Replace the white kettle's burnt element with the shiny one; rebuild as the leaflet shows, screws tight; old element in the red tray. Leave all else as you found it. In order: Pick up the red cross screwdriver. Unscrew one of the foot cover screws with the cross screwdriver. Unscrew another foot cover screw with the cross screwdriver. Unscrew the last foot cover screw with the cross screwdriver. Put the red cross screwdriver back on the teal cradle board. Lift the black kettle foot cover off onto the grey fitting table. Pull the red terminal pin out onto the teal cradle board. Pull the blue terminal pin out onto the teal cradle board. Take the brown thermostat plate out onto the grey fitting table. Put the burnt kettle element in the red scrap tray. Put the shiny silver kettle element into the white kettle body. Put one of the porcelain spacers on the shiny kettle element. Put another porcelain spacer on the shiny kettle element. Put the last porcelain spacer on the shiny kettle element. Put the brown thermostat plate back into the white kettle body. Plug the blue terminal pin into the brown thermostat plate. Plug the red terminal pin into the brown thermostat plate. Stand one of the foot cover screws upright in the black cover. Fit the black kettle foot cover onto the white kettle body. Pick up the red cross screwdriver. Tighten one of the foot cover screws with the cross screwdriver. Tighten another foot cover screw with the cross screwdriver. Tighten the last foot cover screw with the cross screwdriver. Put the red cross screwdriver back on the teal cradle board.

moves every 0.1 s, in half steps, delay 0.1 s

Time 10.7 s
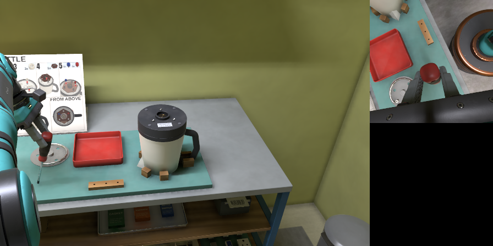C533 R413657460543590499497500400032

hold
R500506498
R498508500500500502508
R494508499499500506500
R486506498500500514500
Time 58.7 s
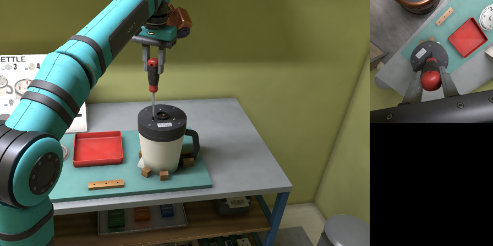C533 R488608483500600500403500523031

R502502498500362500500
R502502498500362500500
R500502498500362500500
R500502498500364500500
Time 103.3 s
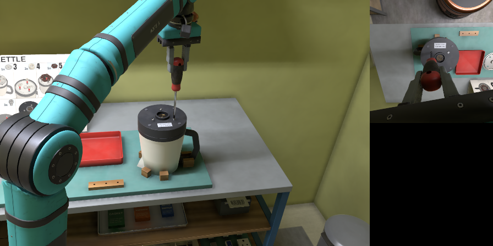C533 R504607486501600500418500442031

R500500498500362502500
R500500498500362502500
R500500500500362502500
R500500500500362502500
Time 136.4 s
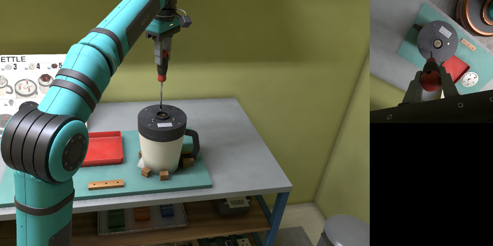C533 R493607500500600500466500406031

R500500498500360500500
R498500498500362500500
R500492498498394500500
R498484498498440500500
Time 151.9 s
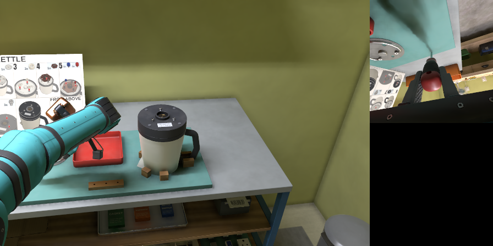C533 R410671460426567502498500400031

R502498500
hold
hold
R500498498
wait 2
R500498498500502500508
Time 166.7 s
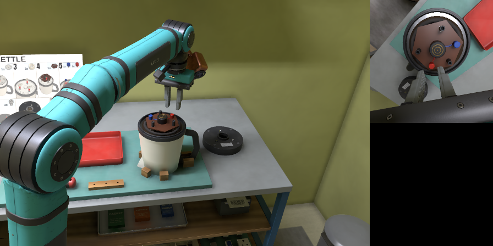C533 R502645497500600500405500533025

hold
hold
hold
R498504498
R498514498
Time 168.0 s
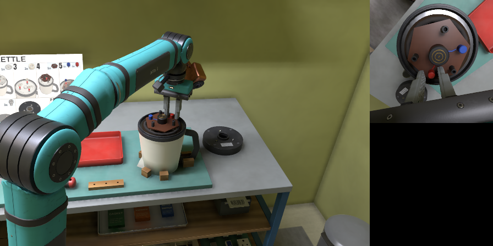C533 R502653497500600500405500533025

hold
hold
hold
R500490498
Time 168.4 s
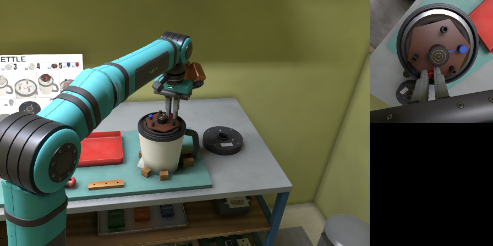C533 R502653497501600500405501533011

R500480496
R498466496
R498454496
R497450494
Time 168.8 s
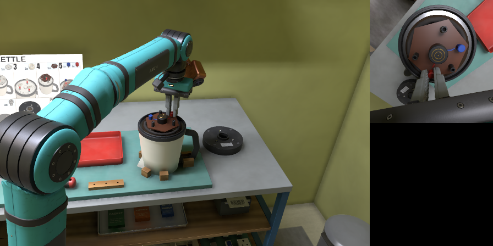C533 R502650497501600501405500533011

R493454493
R480454484500496502500
R463454472500490502500
R441452453500484500500
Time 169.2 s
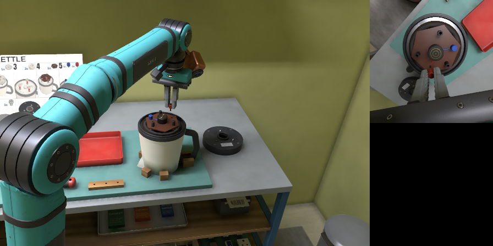C533 R500643495500600500405500531011

R420450437500480500500
R404454425500476500500
R396460418500476500500
R392470418500474500500
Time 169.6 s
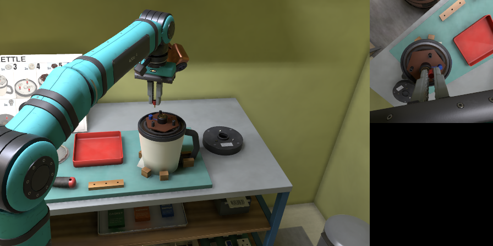C533 R486635485501600500402500520011

R390482416500474502500
R394500418498474502500
R404520425500474502500
R418548437500472502500
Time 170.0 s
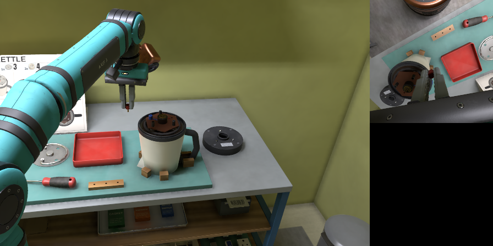C533 R466634470501600500400501502011

R437574451500472502500
R456600465500472502500
R470618477500474500500
R482628482500474500500
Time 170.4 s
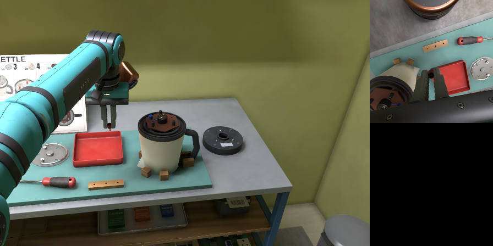C533 R457647463500600500401500487011

R486634484500474500500
R487632487500476500500
R487626489500476500500
R491612491502480500500
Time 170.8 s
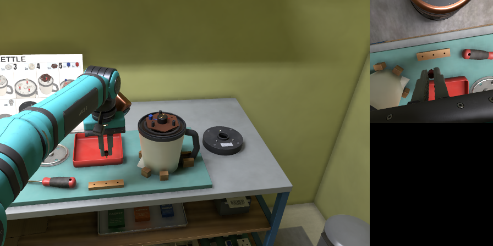C533 R454673461500600499404500471011

R493594493502486500500
R497570494
R498546496
R500526498500498500500
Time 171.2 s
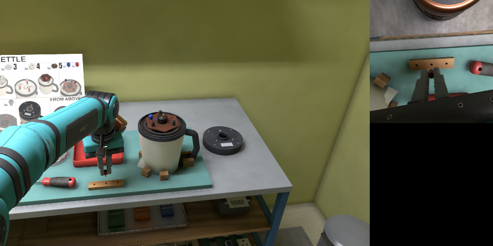C533 R453687460500600500406500465011

R500512498
hold
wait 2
R500504498
R498512498
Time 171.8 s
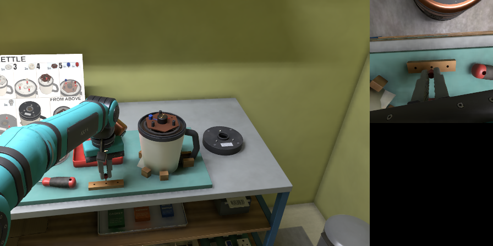C533 R453688460500600500407500464011

R498516500
R498516500
R500516498
R500518496
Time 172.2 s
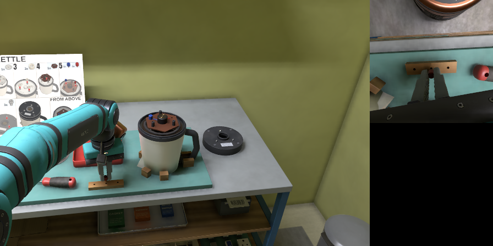C533 R453691461500600500407500464011

R500516498
R500514498
hold
hold
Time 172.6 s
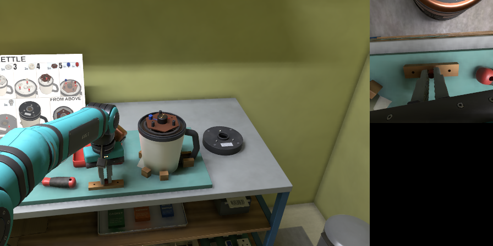C533 R453694460500600500407500464011

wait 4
R500500498
hold
hold
R500500498500500500514
hold
hold
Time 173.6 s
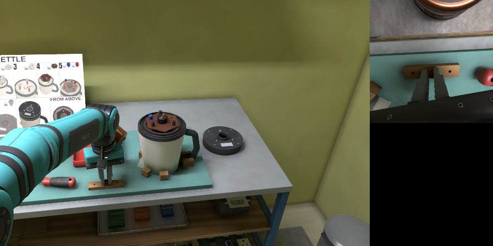C533 R453695460500600500407500464023

hold
R500490498
R500478498
R500454500
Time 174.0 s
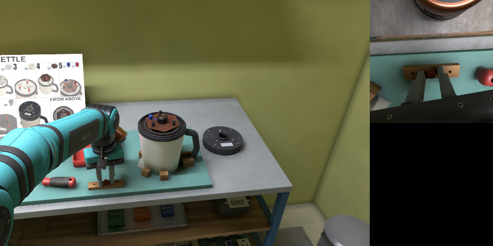C533 R453695460500600500407500464025

R502428502502498500500
R508402505500494500500
R515384512500490500500
R520372518500486500500
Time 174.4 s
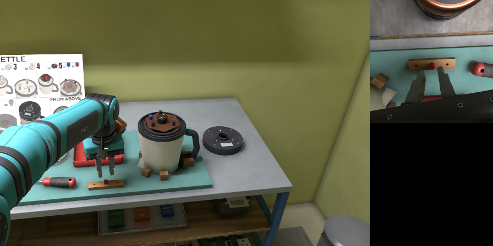C533 R454682461500600500407500462025

R524366523500484500500
R524366523500484500500
R524366523500484500500
R525378525500484500500
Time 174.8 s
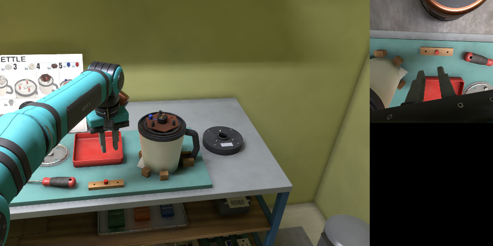C533 R457662465500600500411500455025

R531396528500484500500
R542424539500486500500
R554452554498486500500
R569474570498484500500
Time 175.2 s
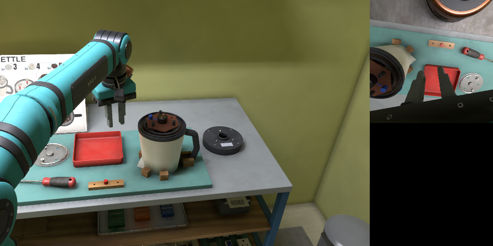C533 R462643470500600501415500447025

R583490586500484500500
R585498588500484500500
R580502579500486500500
R564512561500488500500
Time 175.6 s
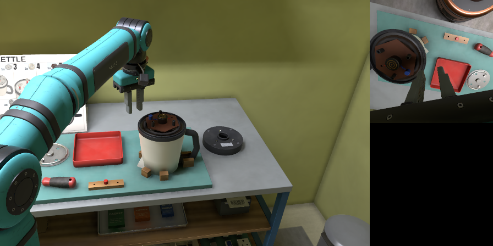C533 R475640484500600500420500439025

R544522541
R526530523502496498500
R513526511
R504520502
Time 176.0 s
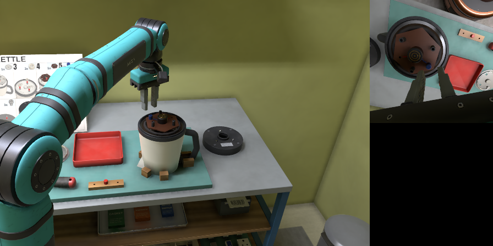C533 R484644493500600500424500435025

hold
hold
hold
hold
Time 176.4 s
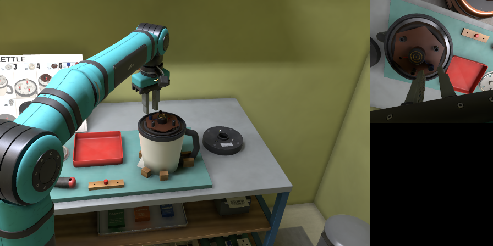C533 R485647493500600500424500435025

R500504498
R500514498
R500524498
R500530496
R500528496
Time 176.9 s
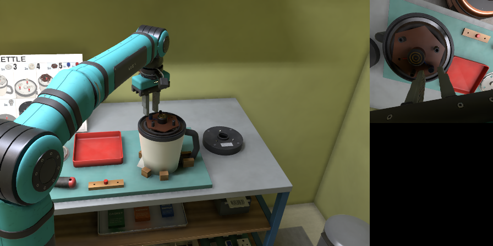C533 R485649493500600500424500435025

R500520496
hold
hold
hold
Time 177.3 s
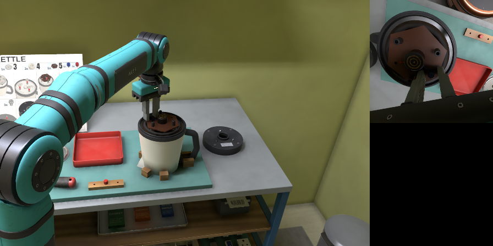C533 R485653493500600500424500435025

R498498498500500500475
hold
hold
hold
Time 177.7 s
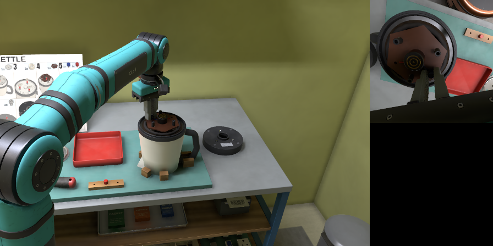C533 R485653493500600500424500435011

R498492498
R498482498
R498468496
R498456496
R499450494
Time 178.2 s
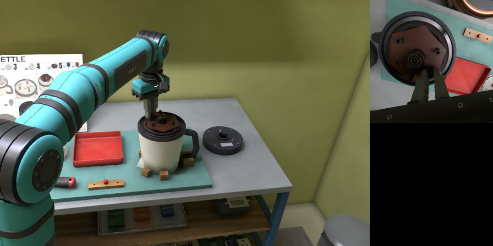C533 R485651493500600500424500435011

R497454494
R489452489500502500500
R480446482500504500500
R469444470500506500500
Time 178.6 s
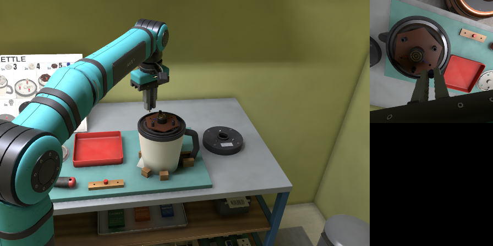C533 R483642492500600500423500436011

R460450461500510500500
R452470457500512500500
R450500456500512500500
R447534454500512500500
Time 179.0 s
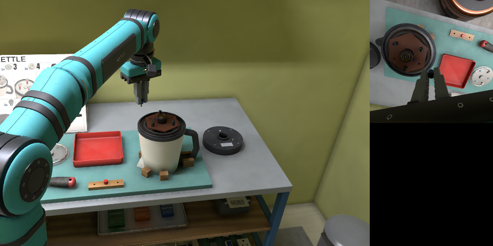C533 R476636486501600500420501441011

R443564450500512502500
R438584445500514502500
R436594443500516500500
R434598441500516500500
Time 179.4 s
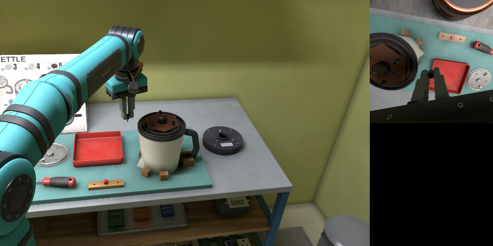C533 R467647478500600500416500446011

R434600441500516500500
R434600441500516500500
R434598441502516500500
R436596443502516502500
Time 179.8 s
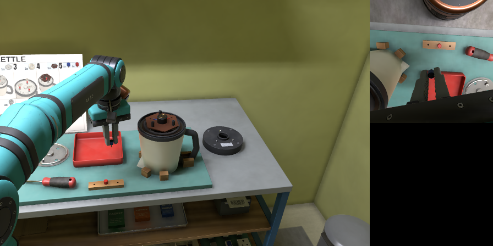C533 R456665469501600499411500455013

R439592447502514502500
R452584457500512502500
R467574470500508500500
R482558482
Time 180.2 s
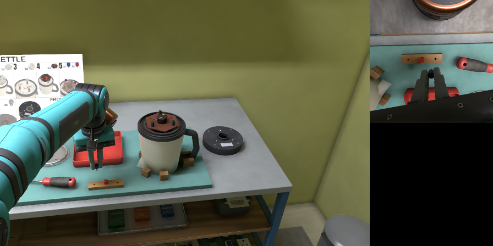C533 R446681460500600500407500462011

R491540491500502500500
R496522496
hold
R500502498
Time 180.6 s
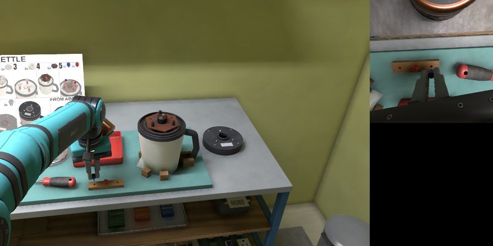C533 R444688459500600500407500464011

hold
hold
R500506498
R500512498
R500516498
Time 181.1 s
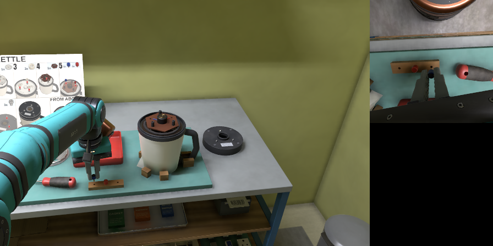C533 R444689459500600500407500464011

R500516498
R500516498
R500518498
R500516498
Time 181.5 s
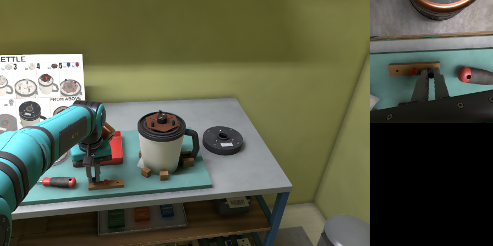C533 R444692459500600500407500464011

R500514498
hold
hold
hold
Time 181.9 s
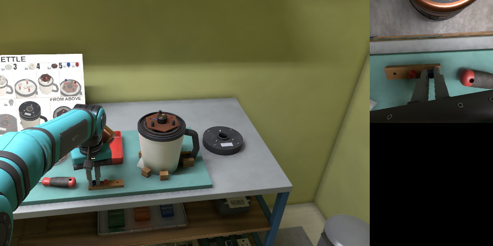C533 R444695459500600500407500464011

R500500498500500500514
hold
hold
hold
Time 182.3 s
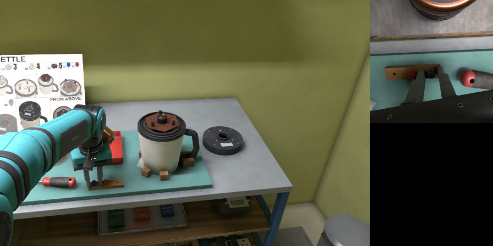C533 R444695459500600500407500464025

R500494498
R500484498
R500468498502500500521
R504444500502502500500
R510420503
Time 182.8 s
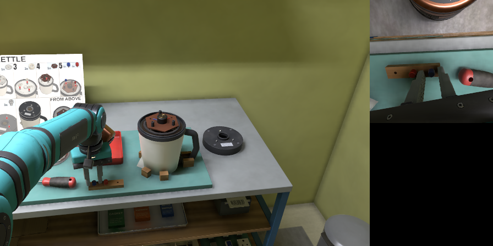C533 R444693459500600500407500464025

R525400513500504500500
R538388522500506500500
R547382529500506500500
R553380530498508500500
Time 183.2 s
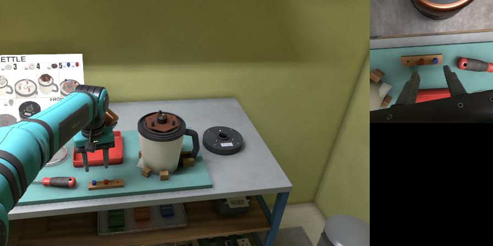C533 R448678461500600501406500466046

R555378532498508500500
R559382535500508500500
R566388539500508500500
R578400545500508500500
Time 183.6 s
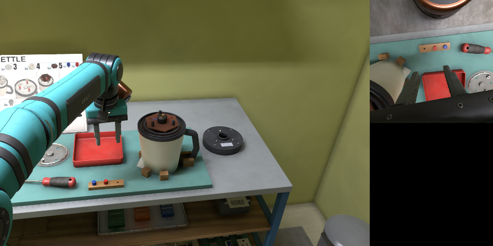C533 R457657467500600500405500470046

R591422554500510500500
R602444561500510498500
R609466566500508498500
R611484566498508498500
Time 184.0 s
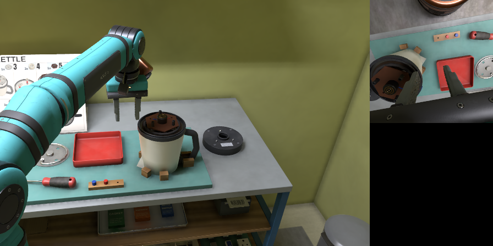C533 R471642476499600500403500475046

R602498559500508500500
R587506552
R561518535500504498500
R540526522500502498500
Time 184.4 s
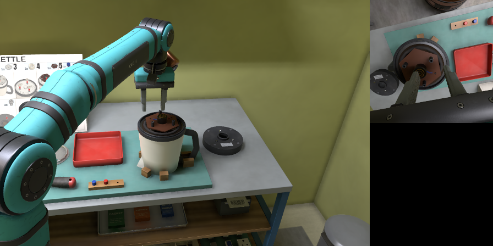C533 R491641488499600500402499480046

R521528510
R510524503
hold
R500506498
